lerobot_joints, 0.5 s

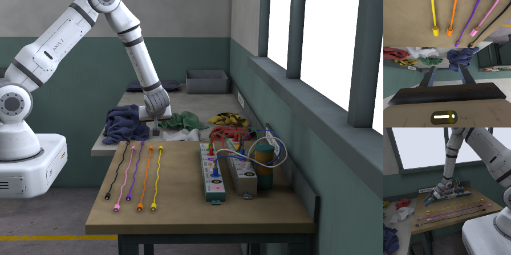R joints -26 39 119 93 52 24, 446 383 971, -10 82 -56, -99 -15 -4, 56. Torso joints 569. Camera 532 -1305 1420, 3 96 -27, 100 -3 0
{"j1.pos": -25.9, "j2.pos": 39.2, "j3.pos": 119.0, "j4.pos": 93.2, "j5.pos": 51.9, "j6.pos": 23.8, "grip.pos": 51, "t1.pos": 568.9}

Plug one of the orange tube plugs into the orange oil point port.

{"j1.pos": -27.3, "j2.pos": 45.3, "j3.pos": 126.0, "j4.pos": 114.1, "j5.pos": 54.0, "j6.pos": 9.7, "grip.pos": 51, "t1.pos": 569.0}
